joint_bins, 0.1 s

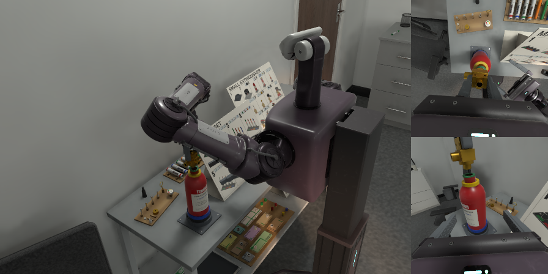R joints 69 51 -118 133 20 -24 -125, 370 59 190, 47 81 -34, 87 -50 0, 110. L joints 139 40 -118 121 -76 34 166, 401 156 323, 0 0 -100, -1 -100 0, 32. Torso joints 724. Base. Camera -350 924 1084, 56 -63 -54, -77 -63 -7

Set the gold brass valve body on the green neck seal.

123 114 131 119 130 123 128 254 128 128 129 128 128 128 130 1 128 128 128 128
